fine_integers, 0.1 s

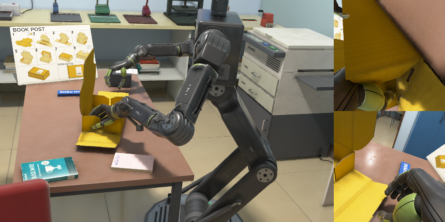R 460 -252 61, 8 42 -91, 95 25 20, 31, tips 15 24 124, 21 70 125, 4 70 125, -13 71 122, -28 73 110. L 474 130 17, 76 14 -63, -13 99 6, 0, tips 14 -44 122, 16 -57 125, 5 -55 124, -13 -50 121, -28 -54 109. Base. Camera 138 1577 762, 3 -91 -40, -100 -6 8
45997,-25187,6113,-17151,-23344,-5826,3130,1537,2368,12437,2077,6985,12500,385,7011,12493,-1287,7056,12168,-2789,7287,10963,47394,12999,1732,-1190,22570,1427,0,1431,-4446,12161,1637,-5684,12481,458,-5451,12406,-1257,-5031,12075,-2774,-5401,10853,0,0,0

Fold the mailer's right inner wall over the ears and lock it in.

45845,-25778,5762,-18377,-21487,-5127,3163,1549,2335,12443,2074,6991,12498,383,7004,12496,-1289,7050,12171,-2779,7298,10962,47385,13372,369,-1190,22241,1522,0,1996,-7259,10574,1990,-3810,11637,449,-4780,12038,-1212,-4849,11969,-2780,-5405,10852,1,-2,0
